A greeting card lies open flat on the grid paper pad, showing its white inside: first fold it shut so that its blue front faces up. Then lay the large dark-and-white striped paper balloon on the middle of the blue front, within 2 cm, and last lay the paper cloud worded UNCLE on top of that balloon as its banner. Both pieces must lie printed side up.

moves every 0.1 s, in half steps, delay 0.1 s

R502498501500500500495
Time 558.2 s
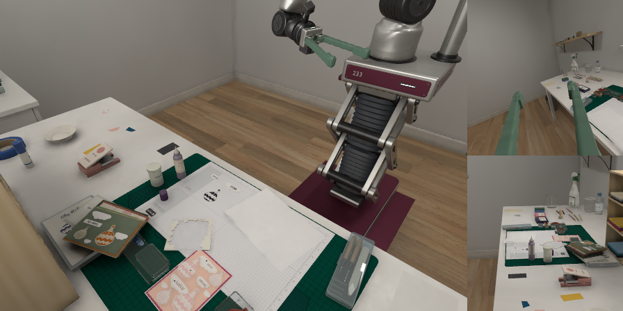C536 R570556422545513411411502455096e569465492

R493512489507506499500
R478534469517516498490
R469548453524522498500
R467552449529526498487
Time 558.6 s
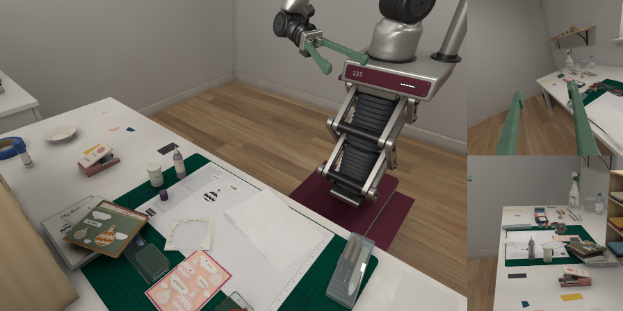C536 R566563416537522410407507464086e570466488

R466550451529526498500
R466550451528526500495
R464552450528526500500
R464552450529526498495
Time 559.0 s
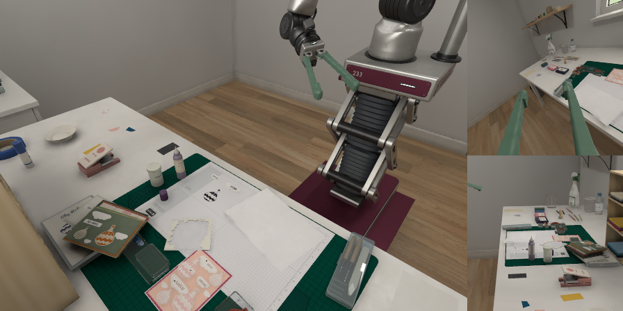C536 R558574404520540411402514484077e573465479

R466550451529528498500
R466550451528528500495
R468550452528526500500
R467550453529526498495
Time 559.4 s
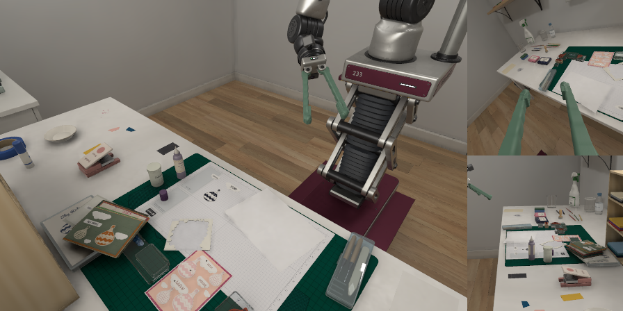C536 R549587392503560420402517509063e578466469

R467550453529526498500
R467550453528526500495
R468552452531526499500
R471554454531526499495
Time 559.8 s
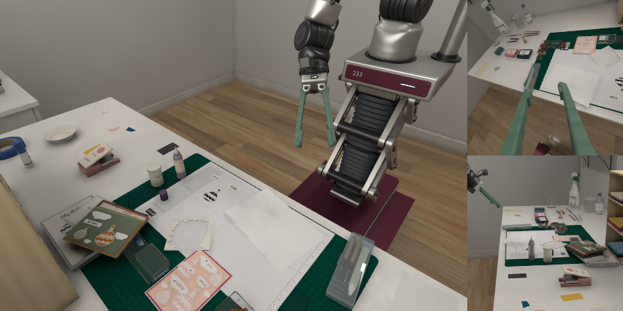C536 R543597382492574433405515528057e581470458

R478546462526522499500
R487534474519516499500
R491528483514512499500e476548473
R490526485513512498500e488550461
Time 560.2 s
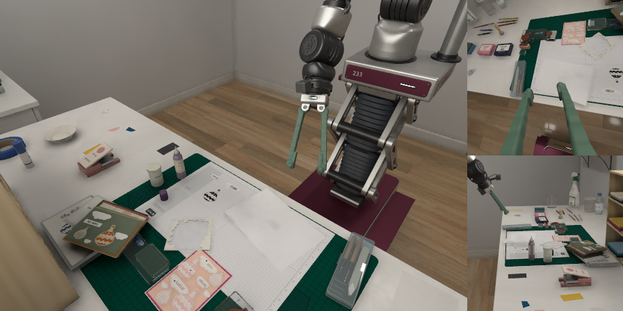C536 R537606374485584448410511543052e581475451

R486528485513514501493e513554436
R483532481515516502500e557564396
R484534479518518501500e589582367
R484534472519518499500
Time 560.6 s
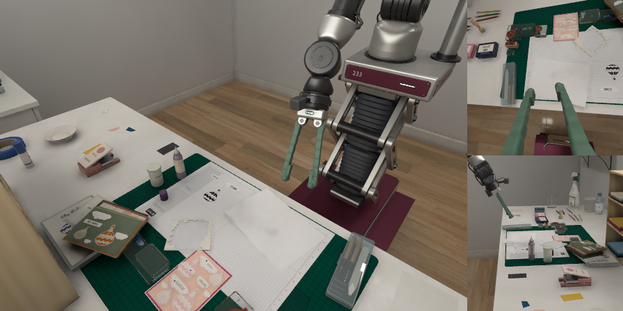C536 R533612369480589459415506553045e590483437

R479540468519518499500
R476546466515514502500
R479546465
R482542471
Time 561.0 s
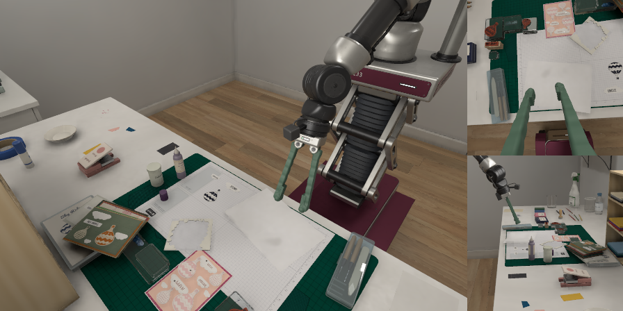C536 R528621360477593470420500560045e601502420

R481536480
R487528483
R493520489
R498510496
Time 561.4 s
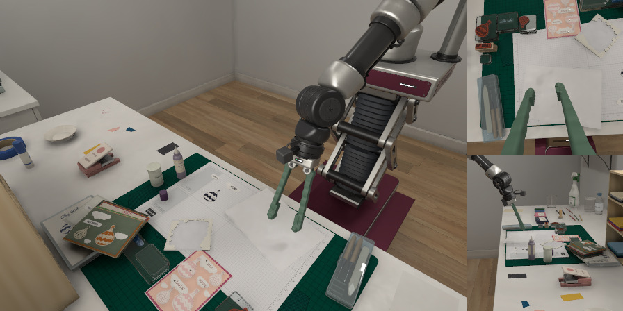C536 R525628356477593470420500560045e599512418

R499502502
hold
hold
hold
hold
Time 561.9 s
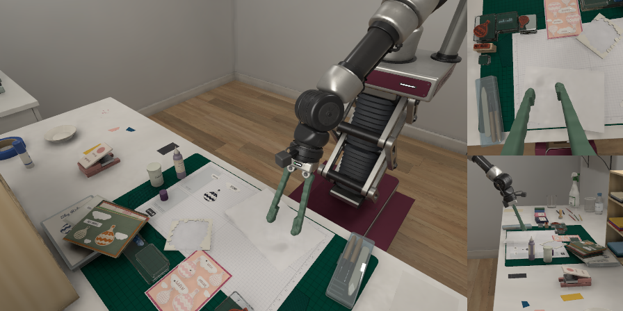C536 R524629355477592470420500560045e599512418

hold
R502494505
hold
hold
hold
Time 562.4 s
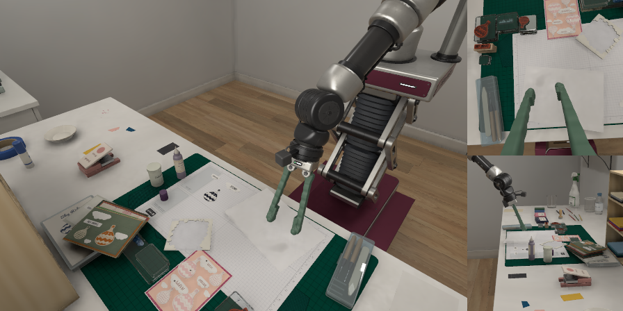C536 R524628355477592469420500560045e599512418

R499510502
R498522499
R497528498
R498526499
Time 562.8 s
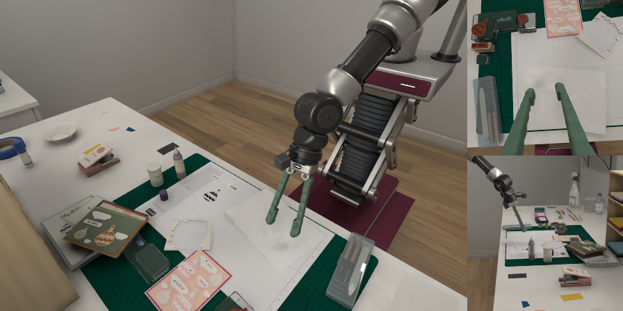C536 R524632355477592470420500560045e598516418

R500524500500502500500
R501524503
hold
R501502507
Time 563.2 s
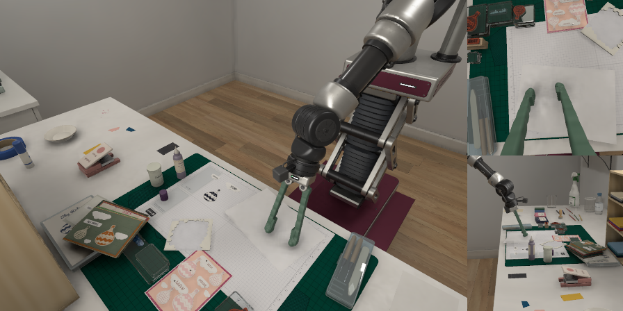C536 R524637354477593470421500561045e597521417

hold
hold
R501506507
R501508507
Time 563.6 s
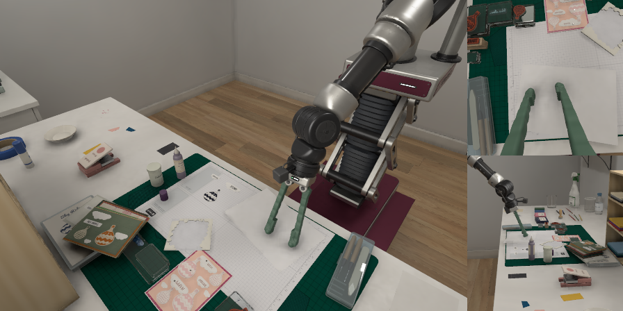C536 R524637354477592470421500561045e597521417

hold
hold
R507508511500496500500
R517508519500490500500
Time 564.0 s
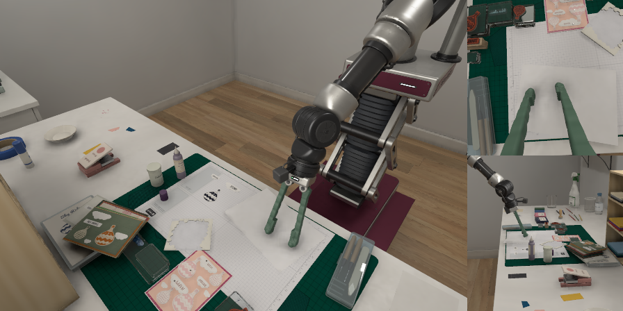C536 R524637354477592470420500561045e597520417

R531508527498486499500
R539510533501482498500
R543510534501478498500
R544508536501478498500
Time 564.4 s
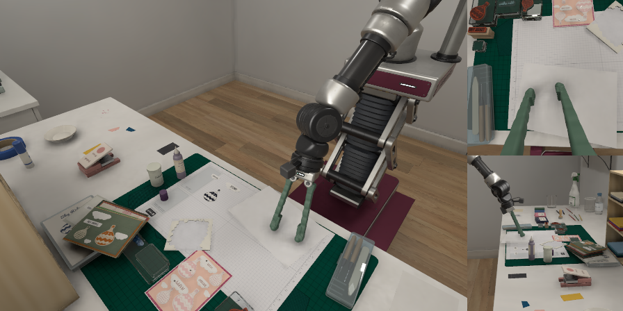C536 R530637359480592467413499549045e594511421

R542510535501480498500
R536510530501482498500
R526508524501488498500
R516508516501494498500
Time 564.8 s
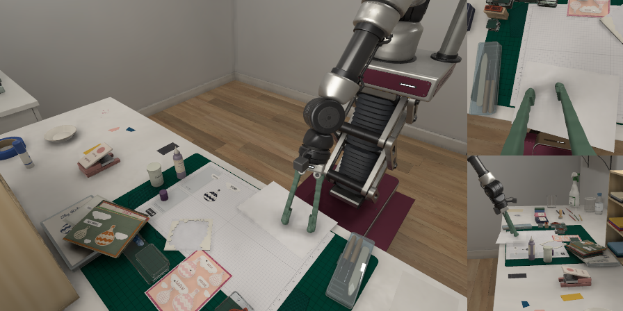C536 R536637363484592465408499539045e589505426

hold
R507508508
hold
R509496508
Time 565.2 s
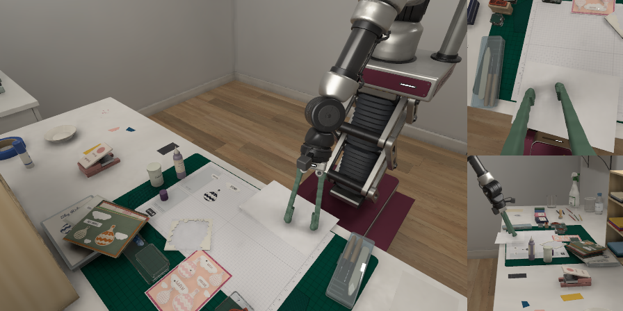C536 R537637364485592465407499538045e588505426

R517476510499502502500
R523466508499506511500
R529474510499514522500
R533488512499518530500
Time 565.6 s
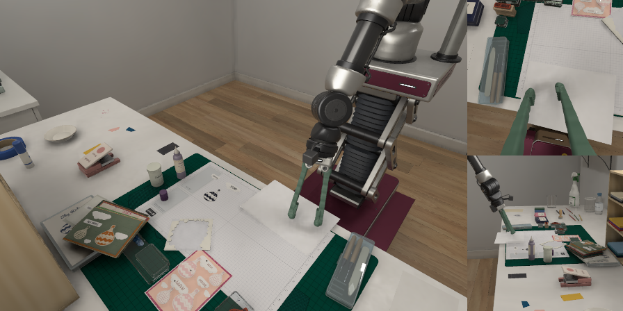C536 R541633365479591465409494541045e591497428

R532490513500520532500e532512477
R531490515500520532500e554522457
R542490508500518532500e569530447
R535492508507518529500e573538445
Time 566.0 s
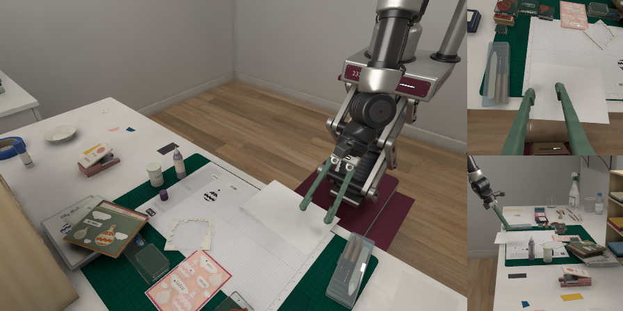C536 R547629365454583469419475553045e597495425

R525498509518516522500e567544451
R524500507524516514500
R530504508530516512500
R529504510533516512500
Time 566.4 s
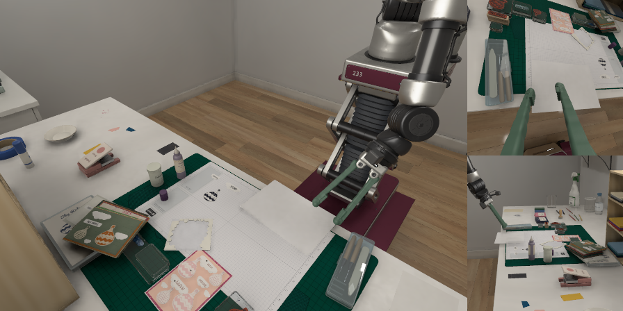C536 R553629366439578486431456557045e611500417

R528506511532518509500
R529504510531518511500
R529504510533518512500
R529502510531516511500
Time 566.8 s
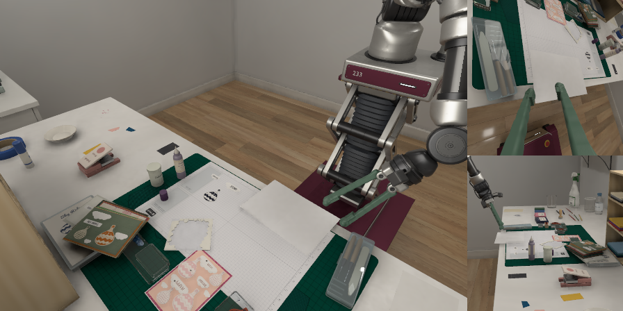C536 R559630367433573512442438552045e614513413

R525502509526514510500
R518500508518510508500
R510500506509506505500
hold
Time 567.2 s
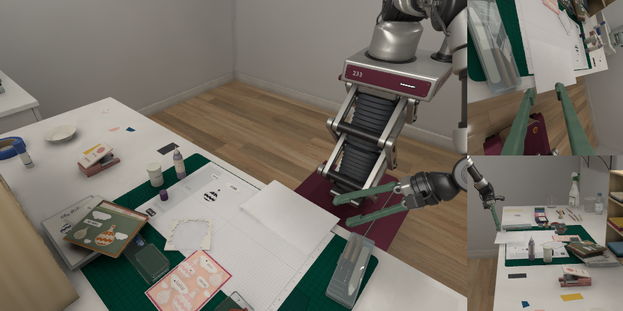C536 R564631368431565531450426545045e617524410

hold
hold
R493524512
R484550523
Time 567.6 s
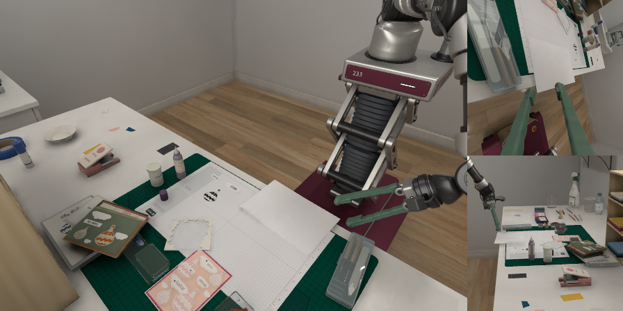C536 R563631368431565531451426546045e617525410

R480548528
R484522521
R489498519
R492482514500500500495
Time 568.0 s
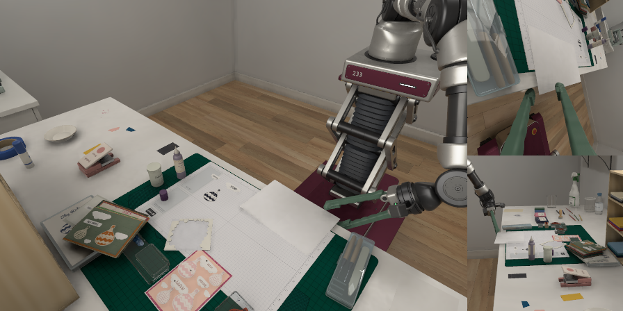C536 R559640373431565531451426546045e615528410

R496474507
R500472504500500500486
R499468502
R498464503500500500488
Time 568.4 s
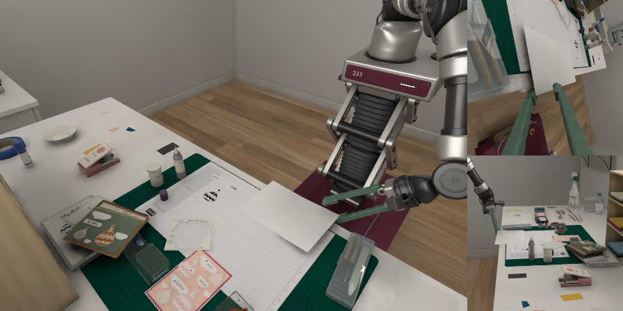C536 R558634374430565531451426546030e614523411

R493460505
R489460507500500500489
R487462511496500495500
R488468514492500491493
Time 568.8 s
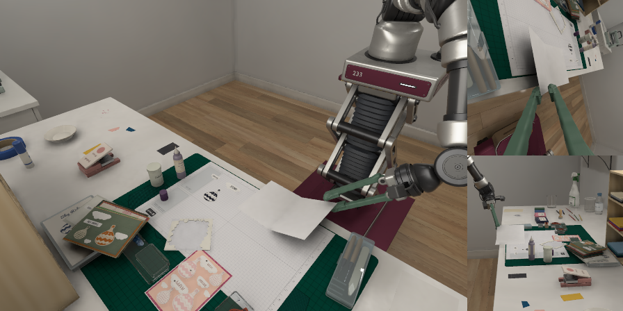C536 R556627375431565531451426546006e612514413

R490472513486500485500
R495474509481500480500
R499482506487500486500
hold
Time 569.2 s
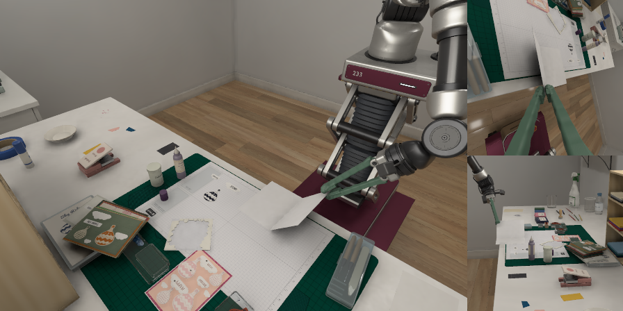C536 R553621377440576523442438553000e605502419

hold
hold
R501498503
hold
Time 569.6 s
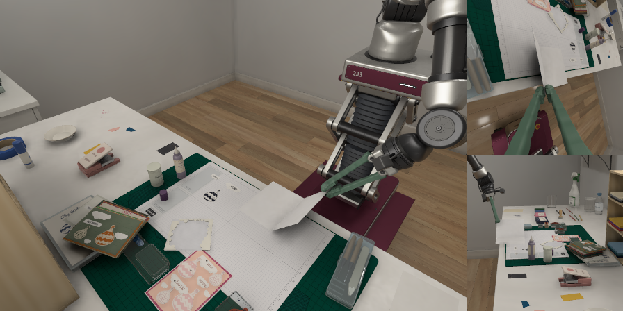C536 R553621377440577523442438553000e605502419

hold
R502500504
hold
hold
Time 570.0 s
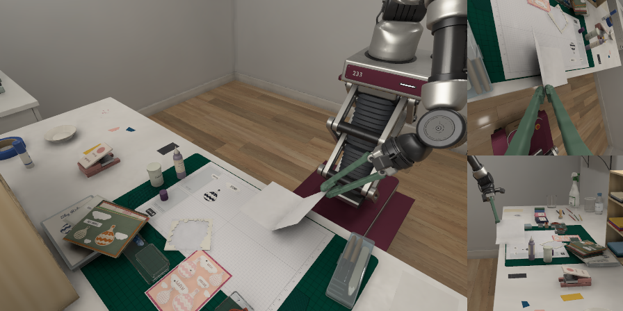C536 R553621377440577523442438553000e605502419

hold
R494488506488500489500
R487478511478500478500e444470537
R478476515473500471500e429464552
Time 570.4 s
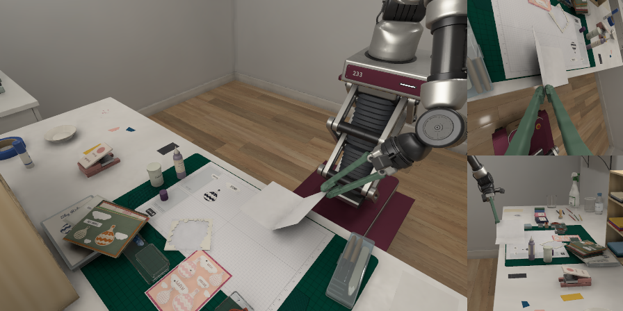C536 R552620377444580519439444557000e601496423

R474482513473500471500e419476558
R471486511473500471500
R469488510473500471500
R469490510475500472500
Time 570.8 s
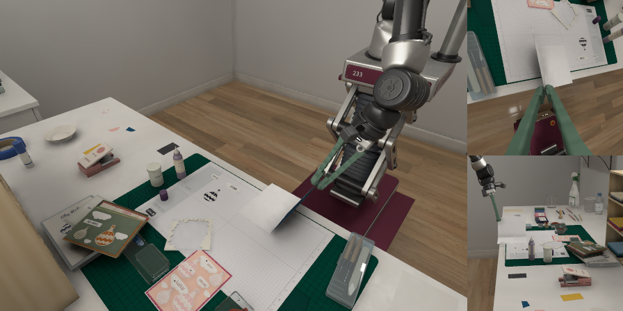C536 R546617379463593502430471565000e586486437

R466492508474500474500
R464496507472500473500
R463498509472498473500
R463498509472498473500
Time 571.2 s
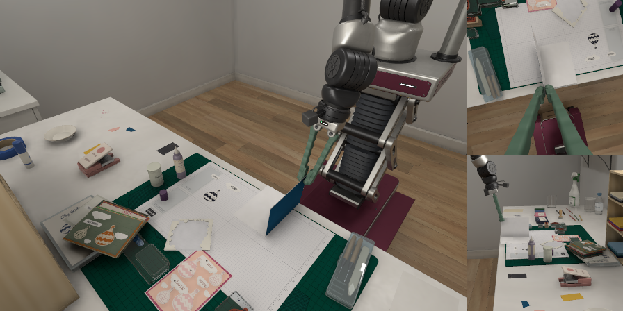C536 R539616380483597484427498568000e567488455

R466502508472500473500
R467504509472500473500
R468506512472500473500
R470510513472500473500
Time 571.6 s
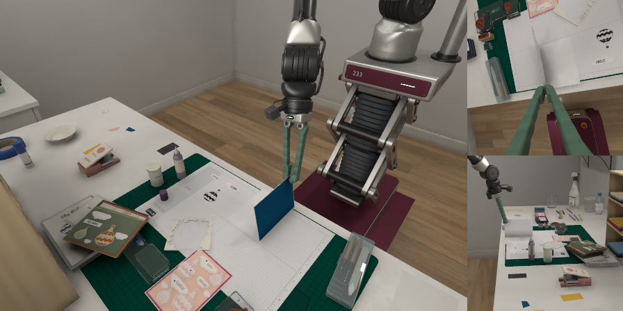C536 R531617382502594465429526566000e549502477

R472512512473500471500
R476512514472500473500
R479514516472500473510e472650558
R486518517474500476500
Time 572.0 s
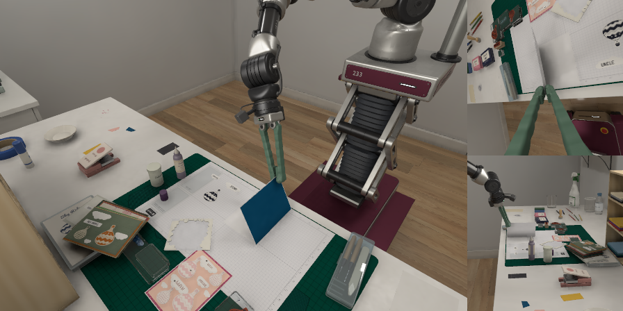C536 R525619384522582447438553558001e539526496

R489524515479500481500e496632516
R492530514488500489500e503604495
R491532516496502495513
R491524511
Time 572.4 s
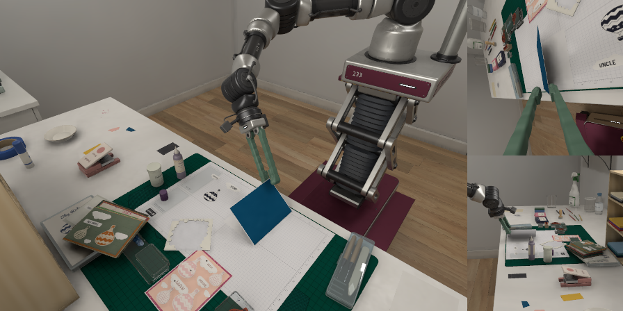C536 R522625387532572438446567550020e539543503

R494530510
R496528507
R495524509
R493514512
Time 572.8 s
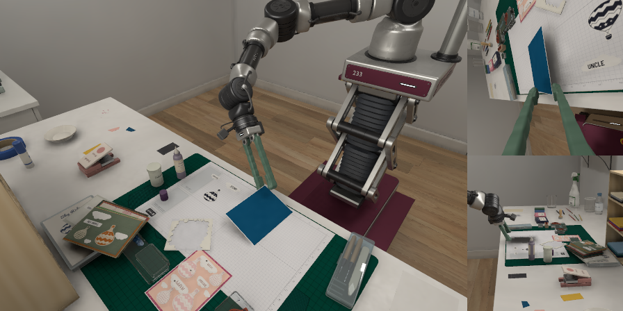C536 R520632388531572438446567550029e539549503

R487504515
R486498517
R488496516
R488496516
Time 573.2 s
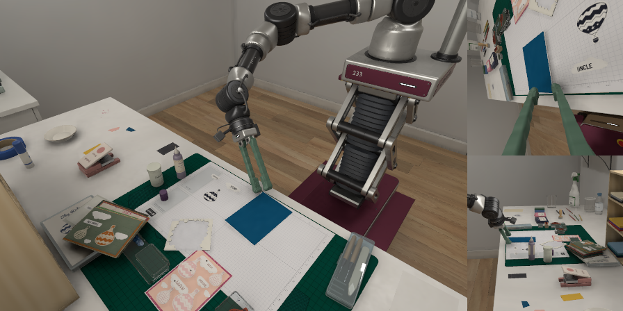C536 R517633391531572438446567550029e539550504

R488496516
R494496510
hold
hold
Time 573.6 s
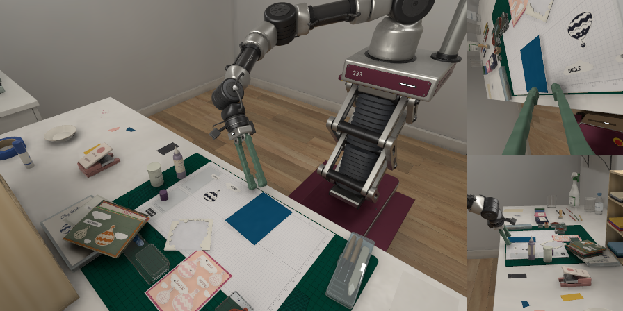C536 R514633394531572438446567550029e539550505

hold
hold
R502496501
R503496499
hold
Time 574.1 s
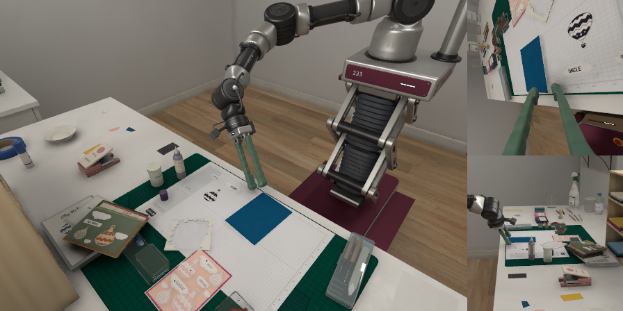C536 R514633393531572438446567551029e539550505

hold
hold
R490484510502500504500
R477472517505500507500
R475476516510500515500
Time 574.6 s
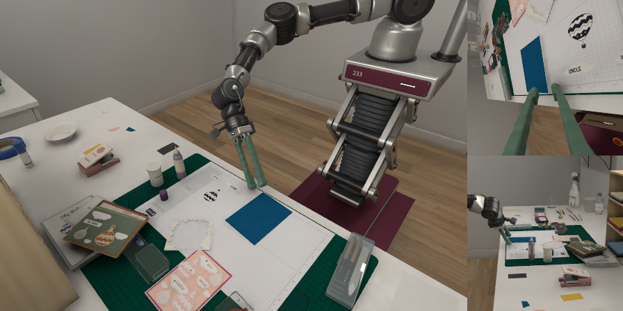C536 R512630395529574439444565552029e539547505

R480490511515502522500
R482496508518502529500
R481498510520502530500
R481498510519502527500
